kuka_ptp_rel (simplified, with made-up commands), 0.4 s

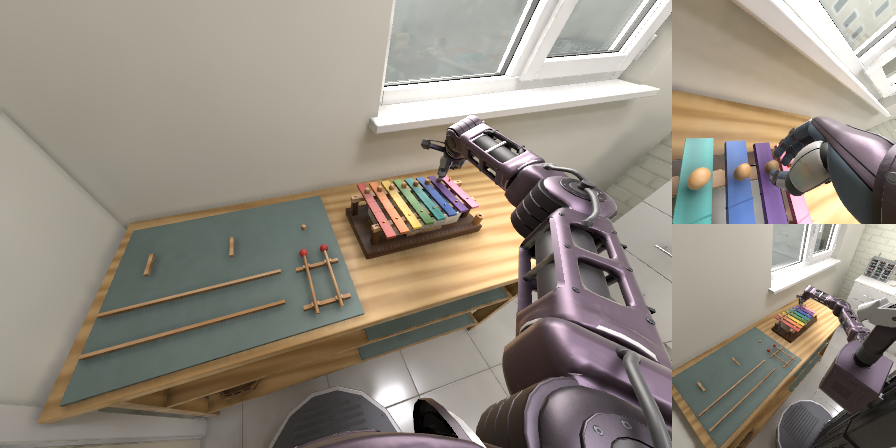R joints 84 52 -84 52 59 -62 49, 627 -472 140, 1 0 -100, 75 -66 1, 14, tips 12 26 104, 20 54 105, 5 51 105, -8 36 48, -18 34 44. Torso joints 612. Base. Head -13 47. Camera 129 -21 552, 66 -15 -74, -22 -97 0

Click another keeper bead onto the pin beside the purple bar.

PTP_REL {A1 0.29, A2 -0.05, A3 0.17, A4 -0.22, A5 0.07, A6 -0.28, A7 -0.39}
GRIP(18.4)
SET_thumb({thumb_x 0.5, thumb_y -2.4, thumb_z 1.0})
SET_index({index_x 0.0, index_y 2.1, index_z 0.0})
SET_middle({middle_x 0.0, middle_y 3.8, middle_z 0.0})
SET_ring({ring_x 0.0, ring_y -1.1, ring_z 5.2})
SET_little({little_x -0.3, little_y -0.1, little_z 3.7})
